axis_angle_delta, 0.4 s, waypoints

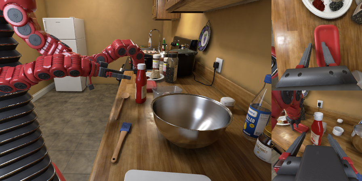R 487 474 159, 28 91 -29, 96 -29 0, 80. L 372 724 35, -19 41 -89, 70 69 17, 34. Camera 1067 -11 374, -67 65 -37, 70 72 0

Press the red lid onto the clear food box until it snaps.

left position: 0.1 0.0 0.0; gripper: 0.0
